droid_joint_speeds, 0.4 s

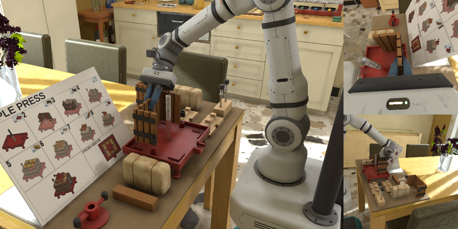R joints 4 9 118 49 67 60, 478 127 173, 0 70 -72, 100 0 0, 12. Torso joints 335. Camera -9 914 625, 40 -79 -46, -89 -46 0

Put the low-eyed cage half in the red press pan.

[0.00, 0.06, 0.06, 0.06, -0.07, -0.11, 1.00, 0.000]
